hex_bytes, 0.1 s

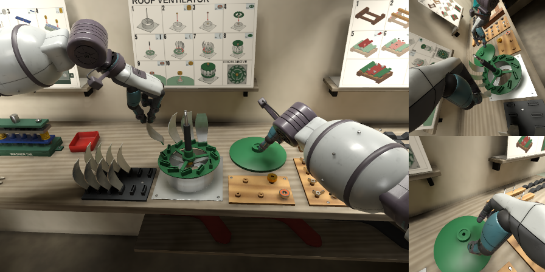R 206 506 724, -35 84 41, 75 0 66, 38, tips 21 18 153, 22 98 154, 8 54 93. L -174 372 672, -13 97 21, -94 -5 -34, 0, tips 21 -47 153, 25 -63 155, 9 -56 78. Base. Camera 574, -2 55 84, 100 3 0

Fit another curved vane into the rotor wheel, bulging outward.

800800800800800800ADA8008008008008008008008008008077F480C7F98027E4FF4800800800800800800800800800800800800
